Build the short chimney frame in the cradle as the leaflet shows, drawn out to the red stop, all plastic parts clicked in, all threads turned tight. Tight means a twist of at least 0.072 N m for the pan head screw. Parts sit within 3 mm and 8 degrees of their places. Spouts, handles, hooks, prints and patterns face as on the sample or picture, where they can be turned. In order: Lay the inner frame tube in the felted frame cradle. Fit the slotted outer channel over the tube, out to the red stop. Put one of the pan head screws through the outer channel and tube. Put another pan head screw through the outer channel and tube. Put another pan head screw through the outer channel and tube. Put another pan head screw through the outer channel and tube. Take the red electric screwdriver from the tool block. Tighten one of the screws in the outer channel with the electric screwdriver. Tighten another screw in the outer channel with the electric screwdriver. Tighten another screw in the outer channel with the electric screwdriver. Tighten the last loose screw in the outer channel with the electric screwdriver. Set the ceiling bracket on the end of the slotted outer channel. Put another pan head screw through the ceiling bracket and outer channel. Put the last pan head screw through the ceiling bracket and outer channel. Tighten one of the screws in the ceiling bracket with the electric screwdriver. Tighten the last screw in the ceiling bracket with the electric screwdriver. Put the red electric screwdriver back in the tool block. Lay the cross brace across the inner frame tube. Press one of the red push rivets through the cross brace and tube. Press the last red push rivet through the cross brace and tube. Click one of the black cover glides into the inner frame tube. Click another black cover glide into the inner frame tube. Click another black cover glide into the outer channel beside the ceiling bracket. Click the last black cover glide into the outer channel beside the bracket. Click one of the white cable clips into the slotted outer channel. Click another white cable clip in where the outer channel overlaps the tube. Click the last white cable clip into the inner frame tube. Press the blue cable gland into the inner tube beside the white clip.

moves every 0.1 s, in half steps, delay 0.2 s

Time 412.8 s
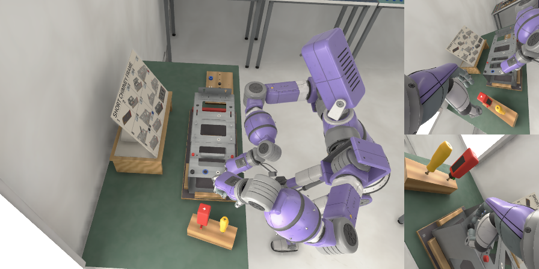C551 R536763409486594532406497467007t517531606i518562609m506545565r490542558e561717478 L525703354500600500564500423060t515491624i524416625m506416625r490460566e595698321

Ri499503499m500499505r500499505
Rm500500506r500499506
Rm500500506r500499505
Rm500500505r500500504
Rr500500502
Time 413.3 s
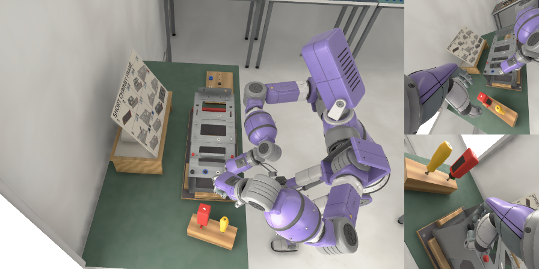C551 R536763409486594532406497467012t517528606i517566608m506544570r490541563e561717478 L525703354500600500564500423060t515491624i524416625m506416625r490460566e595698321

hold
hold
R498492502492500497500i500499500r500500501
R496486502481500492500
R492486501473500487500
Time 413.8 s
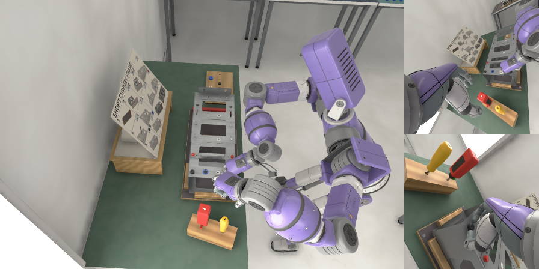C551 R536763409487594530406497467012t517527606i517567608m506544574r490540566e561717479 L525703353500600500564500423060t515491624i524416625m506416625r490460566e595698321

R486488497468500485500
R481494494471498487500
R483500492475498488500
R487506495483500494500
R494512499492500497500
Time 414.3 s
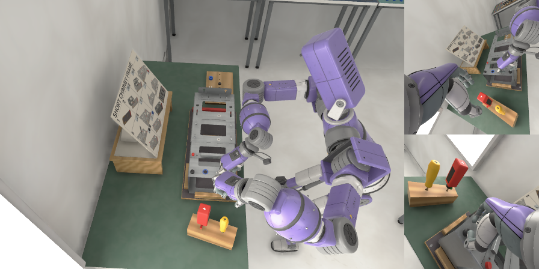C551 R533760407498600504406500466012t517527606i517566608m506544574r490540566e562723489 L525703354500600500564500423060t515491624i524416625m506416625r490460566e595699321

R498518498496500498500e501506506
R498522498
R500526500
R500532502
hold
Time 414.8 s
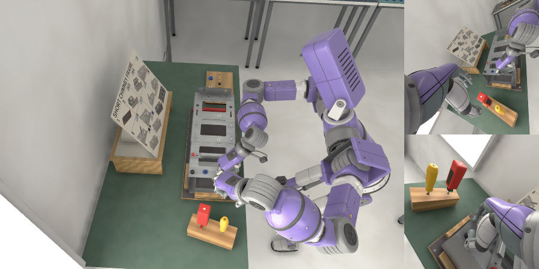C551 R533763406500600499406500466010t516529603i517566608m506544574r490540566e562725490 L525703354500600500564500423060t515491624i524416625m506416625r490460566e595699321

R496528502t502497505
Rt502497506
Rt502496507
hold
R496528500t502495508
R496524500t503492509i500502500
R496496502
R497468506t503491509i500501500
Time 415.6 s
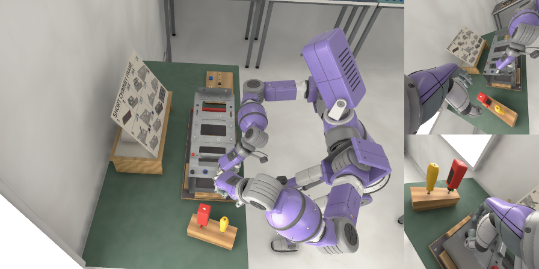C551 R533763406500600499406500466010t516530603i517566608m506544574r490541566e562725490 L526703354500600500564500423060t515491624i524416625m506416625r490460566e595699321

R499454528502502502500t501492506
R497450555502502504500t499500499
R496460579502502504500t498504495e509474567
R492466595504504502500t498505495e514474581
R492472601504506502500
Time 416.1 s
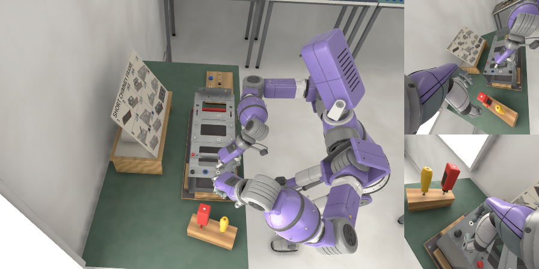C551 R532753415499600501406499467018t519522611i517567608m506544574r490540566e563719499 L525703354500600500564500423060t515491624i524416625m506416625r490460566e595699321

R492474603504506502500
R492476603506504501500
R492480603506504501500
R492484601506504501500e544488578
R494484603506504501500e550484577
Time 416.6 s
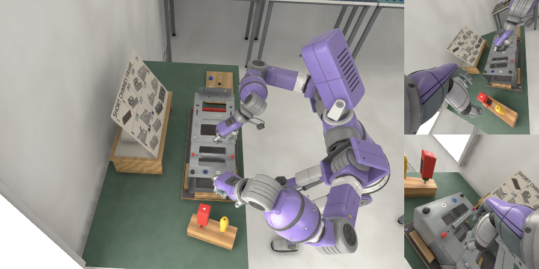C551 R530746443497600505404499472014t517526607i517567608m506544574r490541566e571716522 L525703354500600500564500423060t515491624i524416625m506416625r490460566e595699321

R494484601504504504500
R495486605504506504500
R496490603506506501500
R498492603506504501500
R499494605506504501500
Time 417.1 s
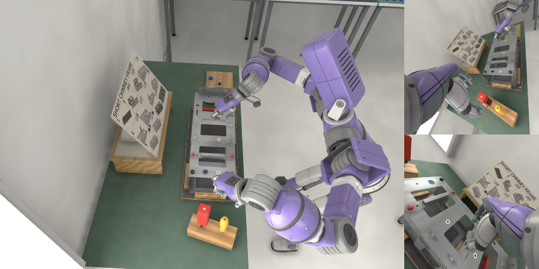C551 R528742472494599510403497476014t517526607i517567608m506544574r490541566e586714541 L525703354500600500564500423060t515491624i524416625m506416625r490460566e595699321

R501496604506504501500
R503498604506504503500e571494545
R505500604506504503500e573492541
R505504604506504501500e570494533
R505510606506506501500e569500529
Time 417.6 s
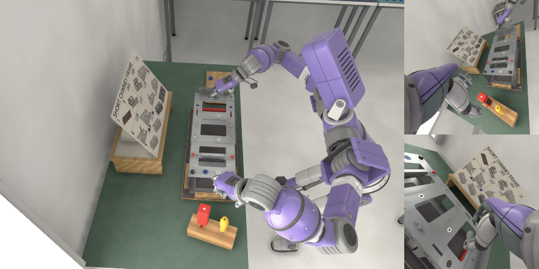C551 R528741501493598516402496479014t517526607i517567608m506544574r490541566e605714554 L525703354500600500564500423060t515491624i524416625m506416625r490460566e595699321

R506518602506506503500
R508526600508506503500
R506532598508506503500
R506542594506508501500
R505552590506510501500
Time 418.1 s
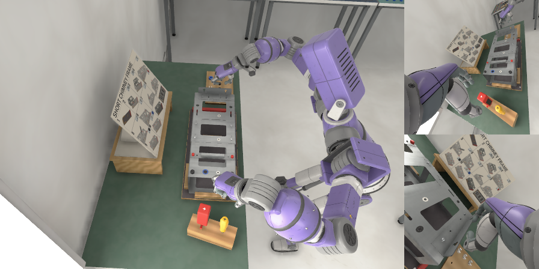C551 R530745530491597522401495484014t517526607i517567608m506544574r490541566e623714561 L525703354500600500564500423060t515491624i524416625m506416625r490460566e595699321

R507560586508510503500
R506568582508510503500
R506572576506510503500
R505576570506510501500
R505578566506510501500
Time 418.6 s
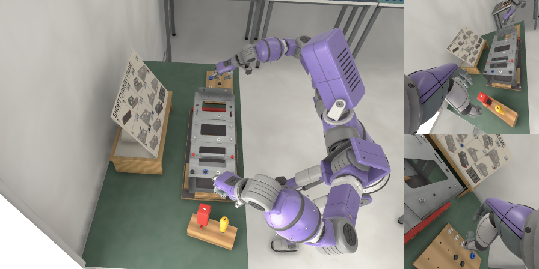C551 R531761554492595529400494492014t517526607i517567608m506544574r490541566e632715562 L525703354500600500564500423060t515491624i524416625m506416625r490460566e595699321

R504582564506510501500
R506586562508510501500
R504584556506510503500
R503580548506508501500
R503562532
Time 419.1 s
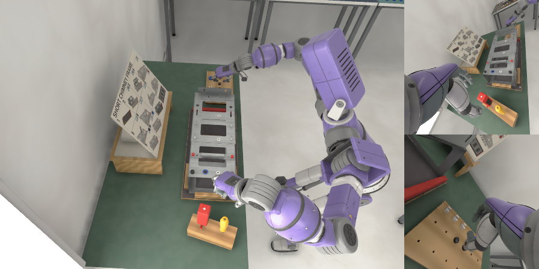C551 R533783572494593535400493502014t517526607i517567608m506544574r490541566e631719562 L525703354500600500564500423060t515491624i524416625m506416625r490460566e595699321

R502544516502502502500
R501522508
hold
hold
hold
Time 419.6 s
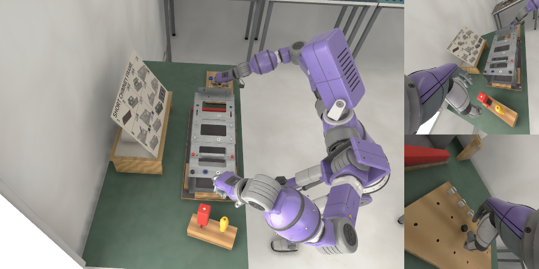C551 R533796578494592538400492505014t517526607i517567608m506544574r490541566e628722561 L525703354500600500564500423060t515491624i524416625m506416625r490460566e595699321

hold
R500514500
R500528500500502498500
R500526500e486504497
R500518500
R498508500
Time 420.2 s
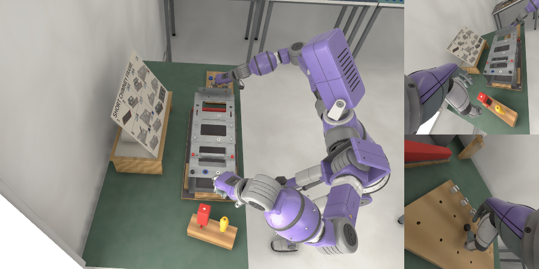C551 R533800578495593538400493505014t517526607i517567608m506544574r490541566e627723561 L525703354500600500564500423060t515491624i524416625m506416625r490460566e595699321

hold
R500502500
hold
Rt500501500i500497500
Rt501503500i501495500
R500500500i501495500
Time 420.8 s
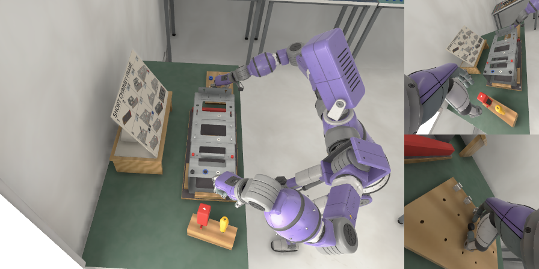C551 R533801578495593538400493505014t517526607i517567608m506544574r490541566e626723560 L525703354500600500564500423060t515491624i524416625m506416625r490460566e595699321

Rt501504500i501495500
Ri500495500
Rt500503500i500495500
Rt500503500i499500500
Rt500500499i500498499
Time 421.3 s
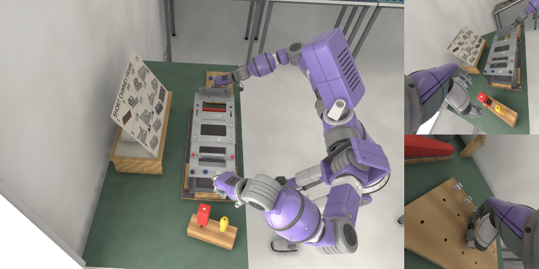C551 R533801578495593538400493505006t517531607i518560609m506544574r490541566e626723560 L525703354500600500564500423060t515491624i524416625m506416625r490460566e595699321

Rt501502498i501496497m500500498r500500498
Ri501495497m500500497r500500497
Rt501503499i501495498m500500497
Rt500502499m500500497r500500497
Rm500500497r500500497
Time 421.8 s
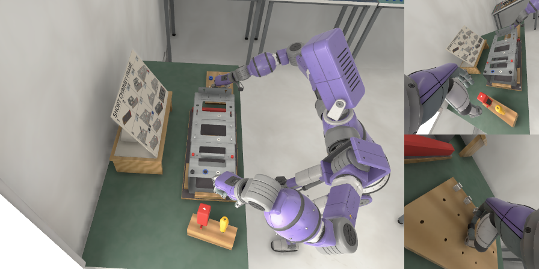C551 R533801578495592538400493505005t518532606i518560608m506544571r490541564e626723560 L525703354500600500564500423060t515491624i524416625m506416625r490460566e595699321

Ri501495498m500500497
Rm500500497r500500497
hold
Rm500500497r500501497
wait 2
R500494500
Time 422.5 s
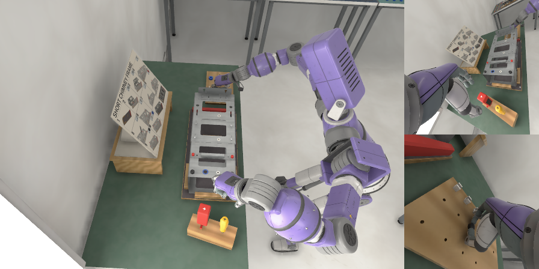C551 R533801578495592538400493505004t518532606i518560608m506544565r490541558e626723560 L525703354500600500564500423060t515491624i524416625m506416625r490460566e595699321

R500486500
R500478498
R497474494
R494456481500498500500
R490438465
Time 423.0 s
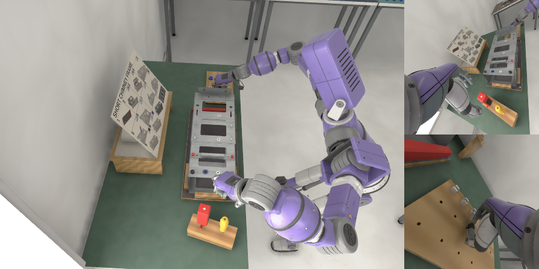C551 R533797578495592538400493505004t518532606i518560608m506544565r490542558e627722561 L525703354500600500564500423060t515491624i524416625m506416625r490460566e595699321

R486426445500496500500
R483428433
R478424426500496500500
R476426426
R475424430498498500500
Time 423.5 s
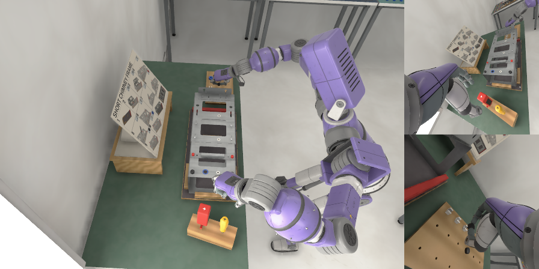C551 R529778563494592538400492502004t518532606i518560608m506544565r490542558e628718561 L525703354500600500564500423060t515491624i524416625m506416625r490460566e595699321

R473418432
R472420439500498498500
R470418439e444488486
R465424435500500500500
R459428430
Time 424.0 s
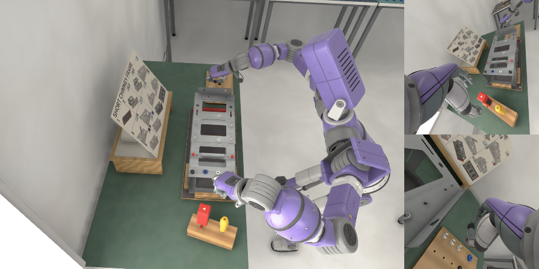C551 R521753543493592537400492501004t518532606i518560608m506544565r490542558e617717559 L525703354500600500564500423060t515491624i524416625m506416625r490460566e595699321

R454454422500502500500
R449476413500504500500
R449506413500504500500
R447528413500504500500e424510447
R454546424e439510452
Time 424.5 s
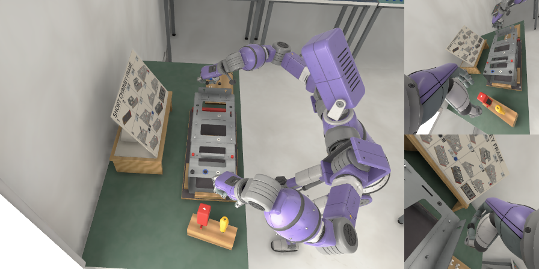C551 R509746522494593537400492503004t518532606i518560608m506544565r490542558e595717548 L525703354500600500564500423060t515491624i524416625m506416625r490460566e595699321

R461556434500502502500e449522453
R476552460500502502500e471524469
R488542481
R497524494
hold
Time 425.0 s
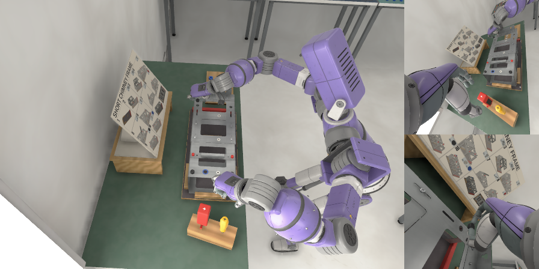C551 R500758508495592538400492505004t518532606i518560608m506544565r490542558e584722538 L525703354500600500564500423060t515491624i524416625m506416625r490460566e595699321

R500500500
hold
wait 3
R502502500500500496500
R504506498499500492500
R504508498499500492500
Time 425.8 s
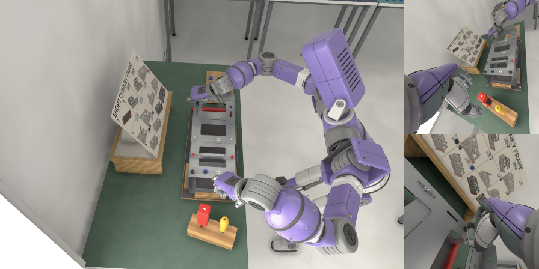C551 R500760508495593538400492505004t518532606i518560608m506544565r490542558e584722538 L525703354500600500564500423060t515491624i524416625m506416625r490460566e595699321

R500506500
R498506500
R498506500
R500508500
R502508500
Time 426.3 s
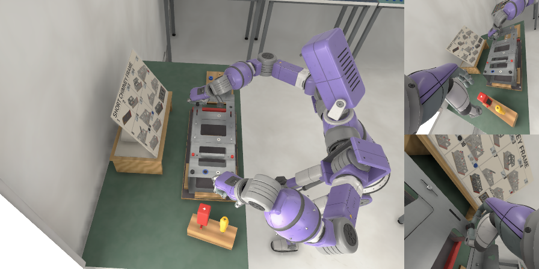C551 R500761507499593537400497505004t518532606i518560608m506544565r490542558e583723537 L525703354500600500564500423060t515491624i524416625m506416625r490460566e595699321

hold
hold
hold
Rt499501500i500497499
Rt501500500i500499500
Rt500499500i500501500
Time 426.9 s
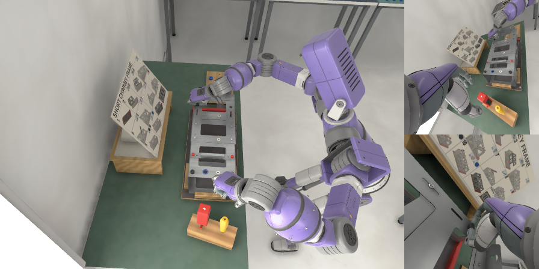C551 R501762508499593537400497505004t518532606i518560608m506544565r490542558e583723538 L525703354500600500564500423060t515491624i524416625m506416625r490460566e595699321

Rt500498500i500502500
Rt500497500i500502499
Rt500496500i500503499
Ri500504500m500500501
Rm500500505r500499504
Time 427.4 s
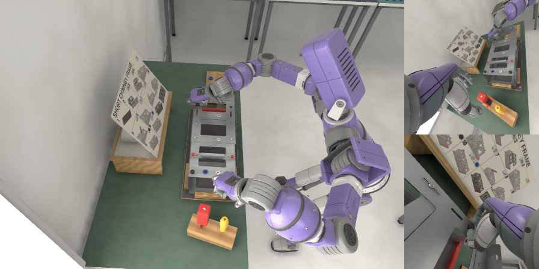C551 R501762507499593537400497505009t518529607i518563608m506544565r490542558e583723538 L525703354500600500564500423060t515491624i524416625m506416625r490460566e595699321

Rt499500500i499502500m500500506r500499506
Rm500500506
Rm500500505r500500504
Rr500500503
hold
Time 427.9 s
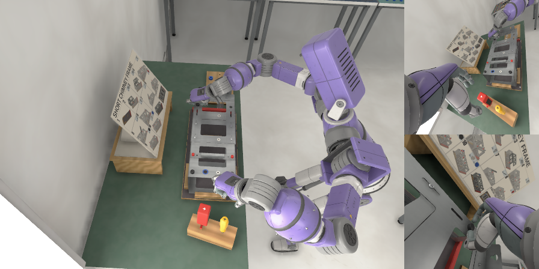C551 R501762507499593537400497505012t517527607i517566608m506544572r490540564e583723538 L525703354500600500564500423060t515491624i524416625m506416625r490460566e595699321

hold
R500492502490500499500m500500501
R498484502480500500500
R492484505470500499500
R486490503466500497500
R480494502466500499500
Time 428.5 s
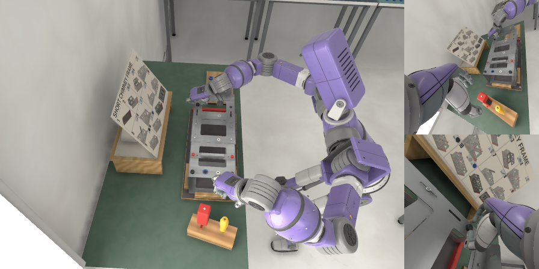C551 R500760507499596528400497505012t517528607i517566608m506543574r490540566e585723540 L525703354500600500564500423060t515491624i524416625m506416625r490460566e595699321

R478498500470500501500
R486506499478500500500
R494512499488500499500
R496516500
R498520500
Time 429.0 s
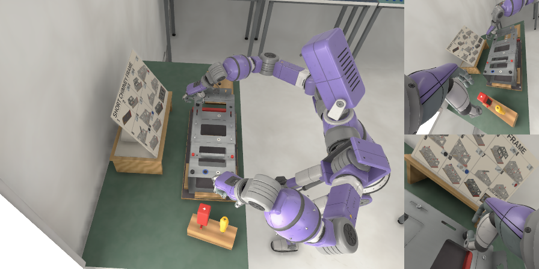C551 R496760507500600501400500505012t517528607i517566608m506543574r490540566e586725540 L525703354500600500564500423060t515491624i524416625m506416625r490460566e595699321

R500526500
R500534502
hold
R498530502t502498504
hold
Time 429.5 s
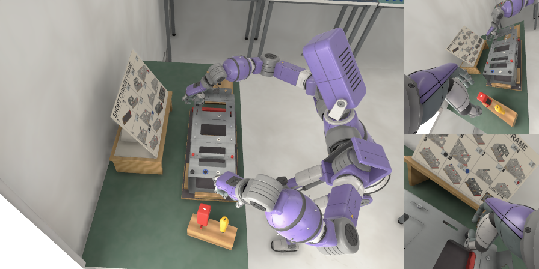C551 R496762506499600500400499505010t516529603i517566608m506543574r490540566e586726540 L526703353500600500564500423060t515491624i524416625m506416625r490460566e596698321

Rt502497506
hold
Rt502496506
R498532502
R498536502t503495506
R498538502t503495506
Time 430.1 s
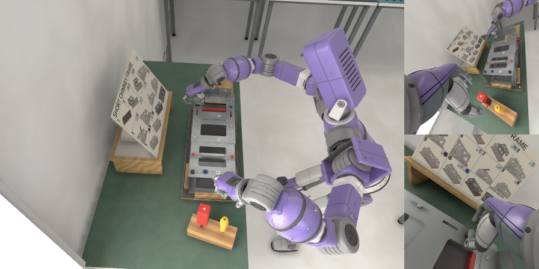C551 R496762507500600500400500505011t517529604i517566608m506543574r490540566e586725540 L526703353500600500564500423060t515491624i524416625m506416625r490460566e595699321

R498542502500500498500t503495507e504508504
R498546500
Rt503495507
R498546502t503494508
Rt504494508
